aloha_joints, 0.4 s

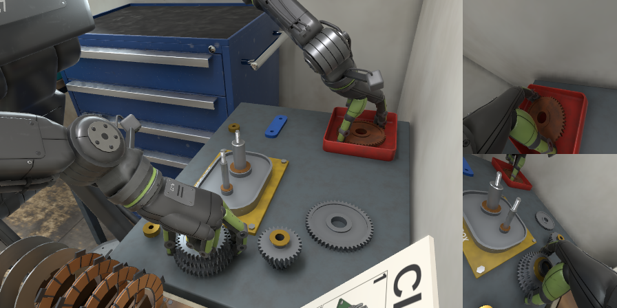R joints 82 42 -121 110 -154 42 -101, 457 -127 22, 0 0 -100, 90 43 0, 81, tips 15 -1 125, 23 95 126, 7 95 126, -10 43 56, -22 42 51. L joints 76 25 -106 57 50 -67 102, 638 277 18, 0 1 -100, -63 -77 -1, 94, tips 15 8 124, 24 -101 125, 6 -101 125, -10 -43 56, -22 -42 51. Torso joints 460. Base. Camera 653 -393 410, -37 73 -57, 91 40 -8
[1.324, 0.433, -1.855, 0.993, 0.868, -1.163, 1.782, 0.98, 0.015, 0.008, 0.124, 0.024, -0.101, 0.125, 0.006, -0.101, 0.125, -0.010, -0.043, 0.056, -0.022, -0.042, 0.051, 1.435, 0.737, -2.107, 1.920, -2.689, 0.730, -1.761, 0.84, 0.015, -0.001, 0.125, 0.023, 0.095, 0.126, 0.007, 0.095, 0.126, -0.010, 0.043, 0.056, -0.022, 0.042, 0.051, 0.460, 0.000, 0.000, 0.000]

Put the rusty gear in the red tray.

[1.364, 0.474, -1.835, 1.069, 0.883, -1.204, 1.764, 1.00, 0.015, 0.012, 0.123, 0.024, -0.106, 0.124, 0.006, -0.106, 0.125, -0.010, -0.043, 0.056, -0.022, -0.042, 0.051, 1.441, 0.739, -2.107, 1.926, -2.684, 0.732, -1.763, 0.69, 0.017, 0.040, 0.122, 0.021, 0.074, 0.126, 0.007, 0.075, 0.124, -0.011, 0.042, 0.056, -0.021, 0.041, 0.052, 0.460, 0.000, 0.000, 0.000]
